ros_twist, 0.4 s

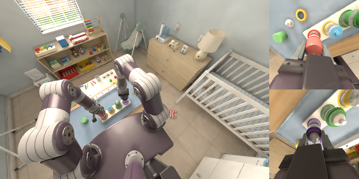R 395 -152 147, 0 0 -100, 38 93 0, 47. L 358 103 156, 4 -3 -100, -52 -86 0, 55. Base. Camera -3 -37 941, 46 -26 -85, -50 -87 0

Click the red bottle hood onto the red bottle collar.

right_twist: {linear: {x: 0.000, y: -0.001, z: -0.016}, angular: {x: -0.01, y: 0.00, z: -1.24}}
right_gripper: {position: 0.037}
left_twist: {linear: {x: 0.000, y: -0.001, z: 0.013}, angular: {x: 0.01, y: 0.00, z: 0.00}}
left_gripper: {position: 0.068}
cmd_vel: {linear: {x: 0.000, y: 0.000}, angular: {z: 0.000}}
